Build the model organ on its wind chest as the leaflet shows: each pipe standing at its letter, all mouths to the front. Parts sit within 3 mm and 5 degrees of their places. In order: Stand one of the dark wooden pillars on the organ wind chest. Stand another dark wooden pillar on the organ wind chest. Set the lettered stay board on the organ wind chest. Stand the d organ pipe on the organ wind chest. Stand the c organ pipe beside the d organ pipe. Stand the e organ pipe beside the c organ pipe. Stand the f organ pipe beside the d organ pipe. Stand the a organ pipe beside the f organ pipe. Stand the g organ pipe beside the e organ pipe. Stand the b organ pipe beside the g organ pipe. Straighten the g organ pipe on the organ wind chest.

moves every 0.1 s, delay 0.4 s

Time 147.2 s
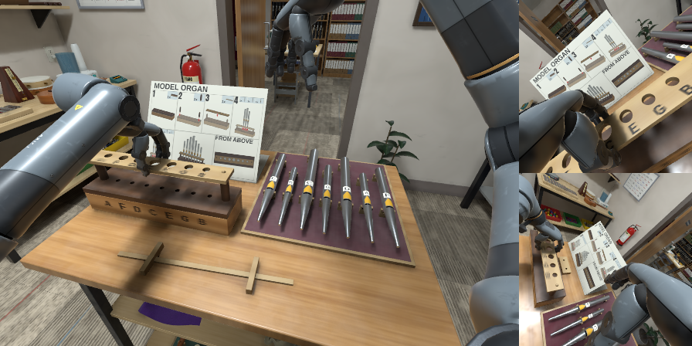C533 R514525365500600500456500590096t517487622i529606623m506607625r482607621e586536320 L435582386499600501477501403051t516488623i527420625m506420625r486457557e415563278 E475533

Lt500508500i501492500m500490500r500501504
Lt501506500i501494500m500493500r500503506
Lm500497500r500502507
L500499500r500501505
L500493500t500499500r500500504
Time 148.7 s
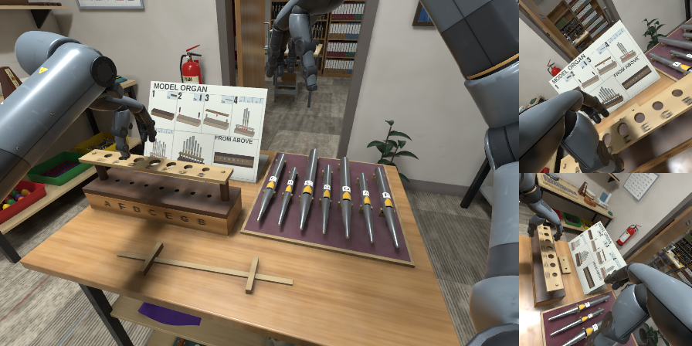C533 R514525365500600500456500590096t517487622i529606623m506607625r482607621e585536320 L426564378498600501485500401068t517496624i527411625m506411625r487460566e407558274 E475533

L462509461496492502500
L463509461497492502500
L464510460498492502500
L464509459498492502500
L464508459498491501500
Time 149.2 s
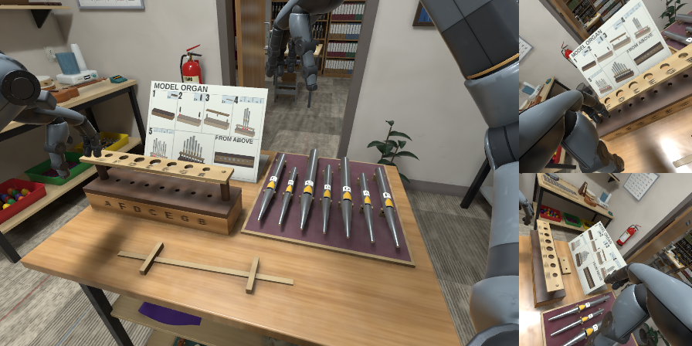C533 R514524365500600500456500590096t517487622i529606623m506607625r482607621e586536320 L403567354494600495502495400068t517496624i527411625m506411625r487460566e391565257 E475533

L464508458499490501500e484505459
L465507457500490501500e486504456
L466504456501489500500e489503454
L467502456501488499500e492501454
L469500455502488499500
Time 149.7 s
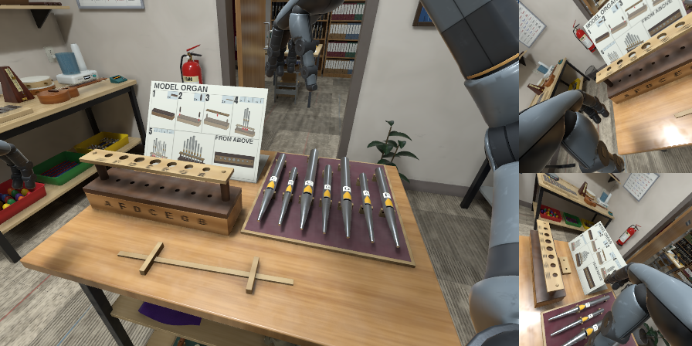C533 R514525365500600500456500590096t517487622i529606623m506607625r482607621e586536320 L384572332493599492519494402068t517496624i527411625m506411625r487460566e381570236 E475533

L470497454502487499500
L472493453502487498500
L475489452502487498500
L479483452502487498500
L483476454502487498500
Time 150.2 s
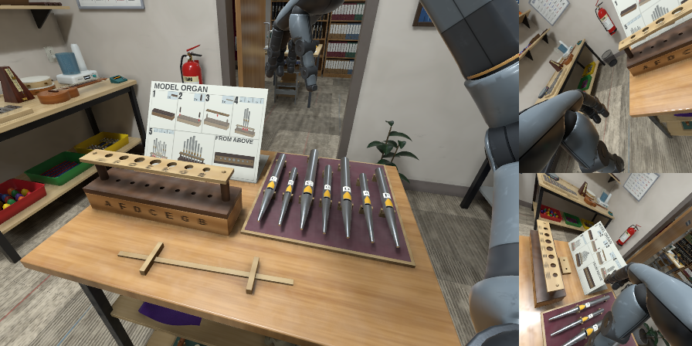C533 R514525365500600500456500590096t517487622i529606623m506607625r482607621e586536320 L366572307495600495540498409068t517496624i527411625m506411625r487460566e377571210 E475533

L490469458501488498500e503495481
L498464462501489499500e502479480
L503465472500490499500e502470479
L506471482500493499500e502471485
L504482491500496500500e501481494
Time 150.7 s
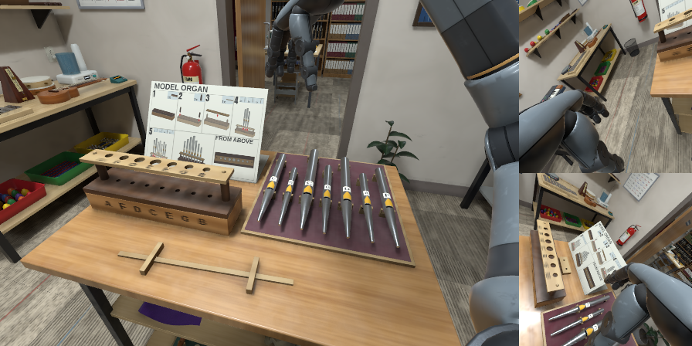C533 R514525365500600500456500590096t517487622i529606623m506607625r482607621e586536320 L357561282499600500561500421068t517496624i527411625m506411625r487460566e380572194 E475533

hold
hold
hold
hold
hold
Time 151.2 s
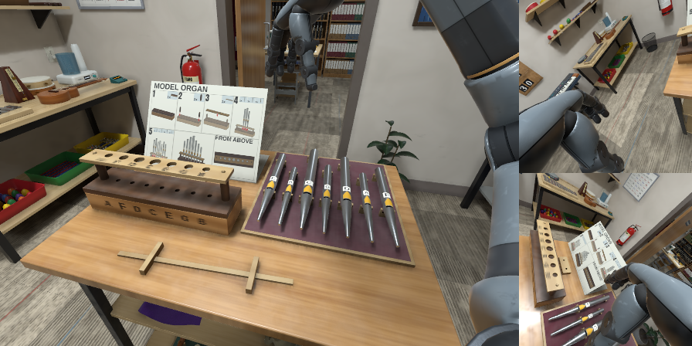C533 R514525365500600500456500590096t517487622i529606623m506607625r482607621e586536320 L358549273500600501570501428068t517496624i527411625m506411625r487460566e380561187 E475533

R498500499500500502500
R495500498499501504500
R492500497498501506500e502501499
R489499496497501508500e503500498
R488499495496502511500e504500497
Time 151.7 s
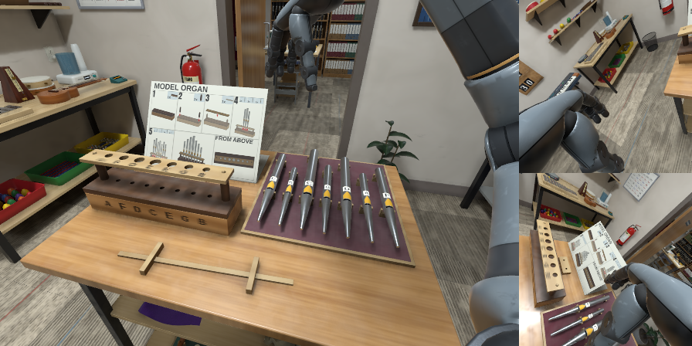C533 R513525365500600500456500590096t517487622i529606623m506607625r482607621e586536320 L358549273500600500570500428068t517496624i527411625m506411625r487460566e381561187 E475533

R485498493495503514500e505502497
R482498491493503516500e505502497
R480496489491504517500e506501496
R479493488488505520500e507501495
R478491486486505522500e508502494
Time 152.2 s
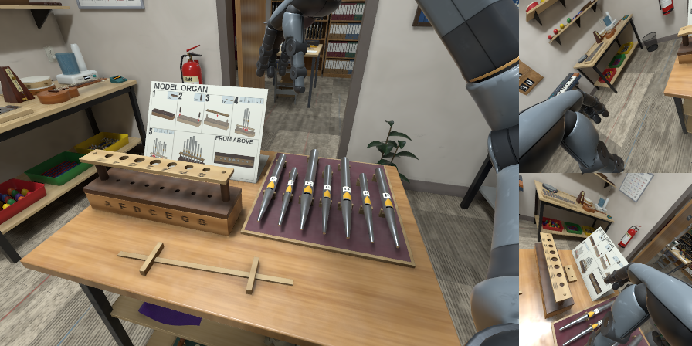C533 R507524363484599494459498591096t517487622i529606623m506607625r482607621e588537319 L358549273500600501570501428068t517496624i527411625m506411625r487460566e381561187 E475533

R479489485483506524500e508503494
R479484485479508526500e508502494
R480480486476508527500e509502493
R482477487472509528500e509501492
R485473490467510529500e509502492
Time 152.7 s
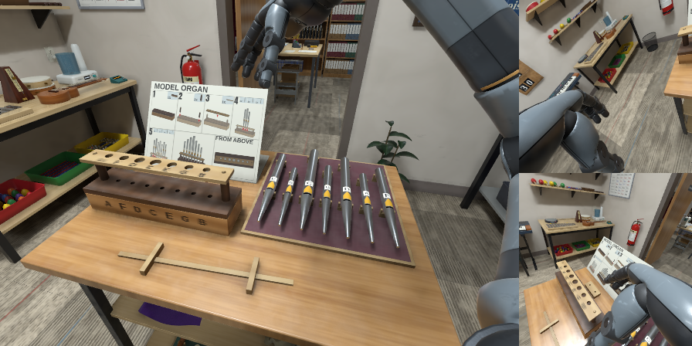C533 R495520355449583477466506594096t517487622i529606623m506607625r482607621e591537317 L358549273500600501570501428068t517496624i527411625m506411625r487460566e381561187 E475533

R489469495464511529500e509502492
R493468501459511530500e510500490
R498468507455511530500e510499489
R503471512453511528500e510499489
R506477515451511526500e509498489
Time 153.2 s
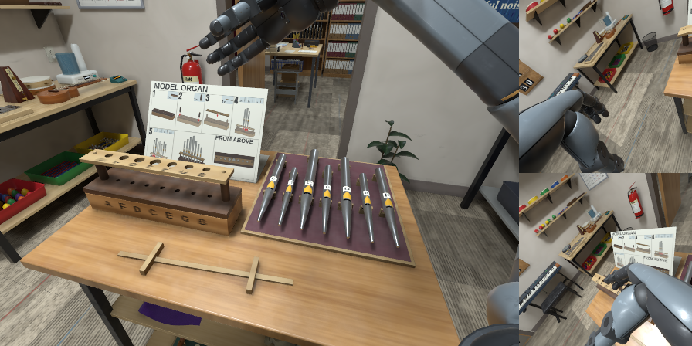C533 R484505348413527458471541586096t517487622i529606623m506607625r482607621e596538313 L358549273500600501570501428068t517496624i527411625m506411625r487460566e381561187 E475533

R507484515450509523500e508497489
R506493511451506519500e507497490
R503499506452503516500e506497491
R501504501452501513500e504494491
R499508497452500511500
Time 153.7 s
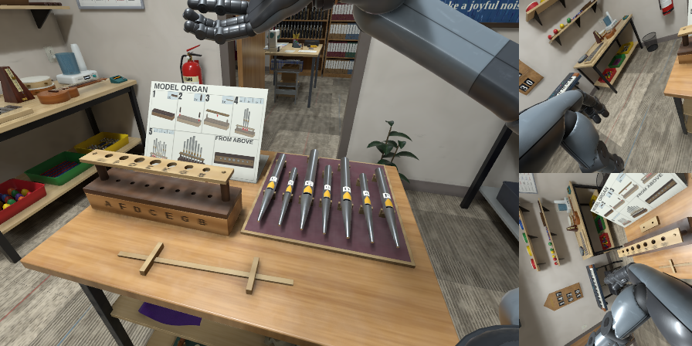C533 R484487355414449496450582528096t517487622i529606623m506607625r482607621e601537307 L358549273500600501570501428068t517496624i527411625m506411625r487460566e381561187 E475533

R498511494452499511500
R498513493451499511500
R498513493451499511500
R499510493450500512500
R502501498448503517500
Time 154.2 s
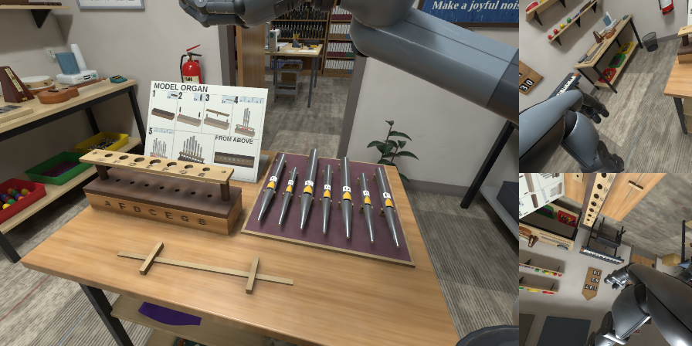C533 R485489357427452549432560457096t517487622i529606623m506607625r482607621e604534302 L358549273500600501570501428068t517496624i527411625m506411625r487460566e381561187 E475533

R508483510451509525500
R517469523460515528500
R524465530470519527500
R529469532475521524500
R531477530476521521500
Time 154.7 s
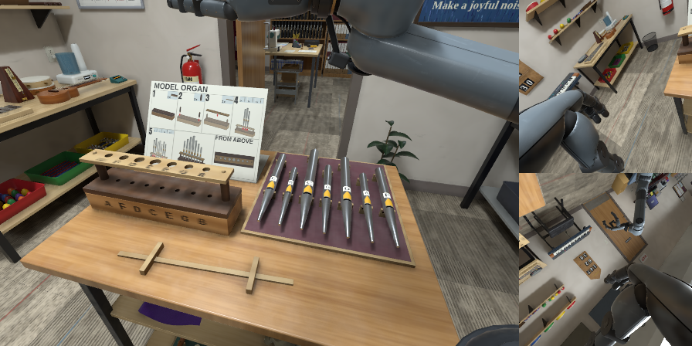C533 R486493357436493576424489435096t517487622i529606623m506607625r482607621e606532297 L358549273500600501570501428068t517496624i527411625m506411625r487460566e381561187 E475533

R531487525477520518500
R531495521477520517500
R530502517476519515500
R528509512476517513500
R525514506477516510500
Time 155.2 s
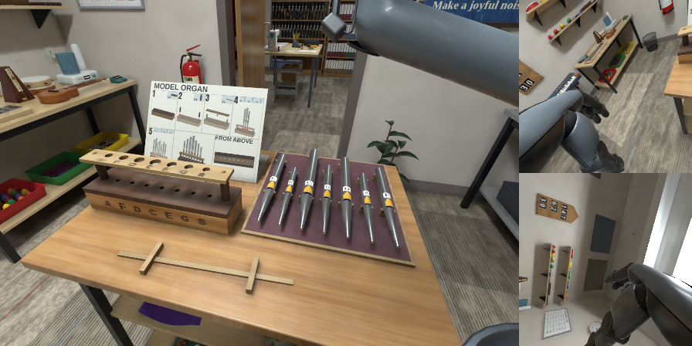C533 R501480374464519591430430488096t517487622i529606623m506607625r482607621e605531298 L358549273500600501570501428068t517496624i527411625m506411625r487460566e381561187 E475533

R523517501477515508500e498496501
R521520498478514507500e498495500
R518521494478513505500e497496502
R514525492478511503500
R508527490478508501500
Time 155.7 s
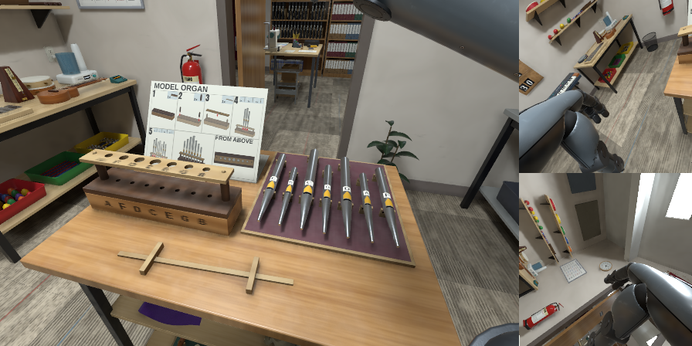C533 R517486381484555582453423543096t517487622i529606623m506607625r482607621e604529299 L358549273500600501570501428068t517496624i527411625m506411625r487460566e381561187 E475533

R502530490476505500500
R495531490476502499500
R489531491477499497500
R486529492479496497500
R485525492482494497500 L500500500
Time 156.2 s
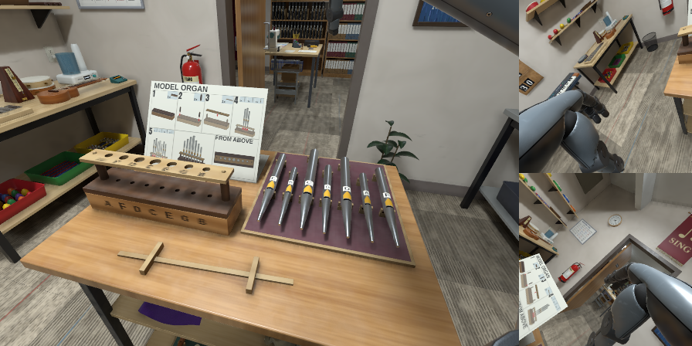C533 R525501376494584554470447579096t517487622i529606623m506607625r482607621e602528301 L358549273500600501570501428068t517496624i527411625m506411625r487460566e381561187 E475533

R485521492485494497500
R487517492487495498500
R489514493489496499500
R492511494492496499500
R494507496494497499500
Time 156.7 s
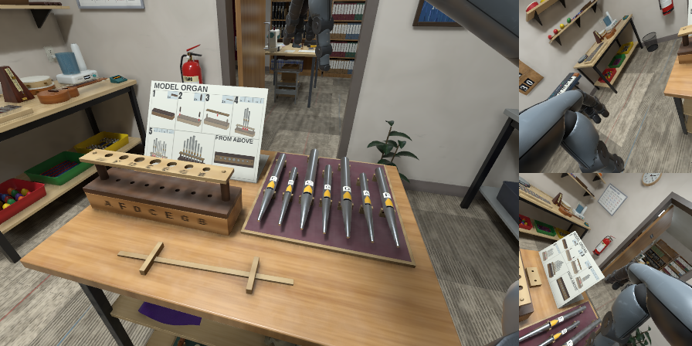C533 R518518369498599515462486591096t517487622i529606623m506607625r482607621e595527308 L358549273500600501570501428068t517496624i527411625m506411625r487460566e381561187 E475533

R497504498
R499501499499499500500
hold
R500500500
hold
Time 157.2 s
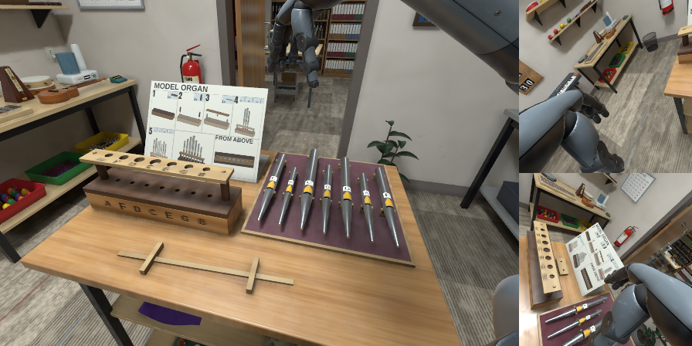C533 R514524366500600500457500590096t517487622i529606623m506607625r482607621e592527311 L358549273500600501570501428068t517496624i527411625m506411625r487460566e381561187 E475533

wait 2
Rr501484502
Rr504457493
Rr505438466
Rr503452448
Rr501478456
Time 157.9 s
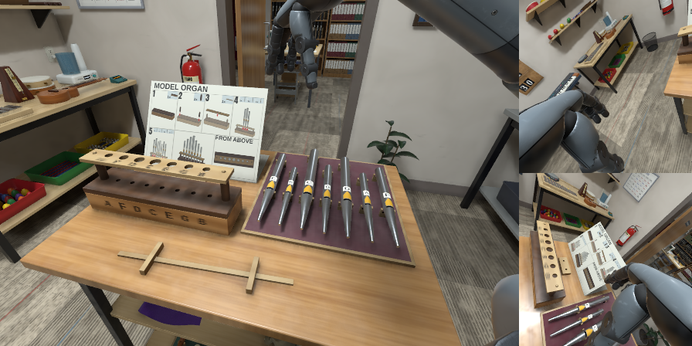C533 R513524366500600500456500590096t517487622i529606623m506607625r482603622e592527311 L358549273500600501570501428068t517496624i527411625m506411625r487460566e381561187 E475533

hold
Rr500500492
Rt500501501i500499501m500498500
R504502502500499500500t500507502i499493501m500493500
R508505506500497500500t500511502i499489501m500488500
